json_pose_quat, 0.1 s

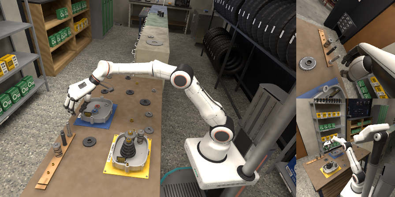R 822 -229 147, 23 -6 -97, 84 52 17, 23, tips 21 44 176, 34 89 178, 9 88 178, -14 57 94, -31 55 84. Base. Camera 612 631 839, -18 -80 -57, -98 15 10
{"arm": {"position": [0.822, -0.229, 0.147], "rotation": [0.118, 0.491, 0.863, 0.032], "gripper": 0.023, "thumb": [0.021, 0.044, 0.176], "index": [0.034, 0.089, 0.178], "middle": [0.009, 0.088, 0.178], "ring": [-0.014, 0.057, 0.094], "little": [-0.031, 0.055, 0.084]}, "base": [0.000, 0.000, 0.000]}

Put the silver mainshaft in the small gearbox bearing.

{"arm": {"position": [0.831, -0.215, 0.151], "rotation": [0.100, 0.555, 0.825, 0.026], "little": [-0.030, 0.055, 0.084]}}
